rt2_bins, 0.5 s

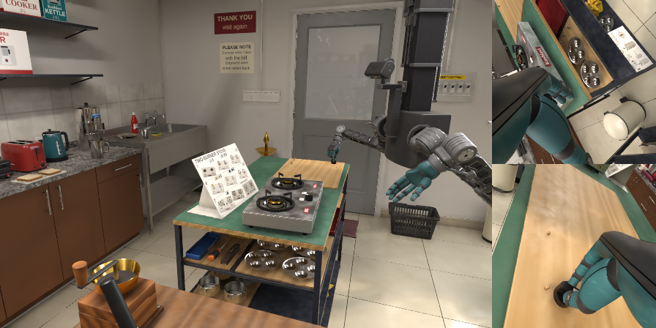R 183 -670 899, -1 0 -100, 73 68 -1, 0, tips 15 36 124, 16 57 125, 6 43 71, -10 41 63. L 346 642 1105, 71 29 -64, -3 92 38, 96, tips 15 12 123, 21 -106 124, 4 -106 125, -13 -107 122. Base. Camera 893 1646 1496, -3 -97 -26, -100 3 0

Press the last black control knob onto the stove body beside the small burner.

0 128 127 144 128 128 128 255 128 128 128 128 127 128 128 128 124 128 129 125 128 128 128 128 128 128 0 128 128 128 128 128 128 128 128 128 128 128 128 128 128 128
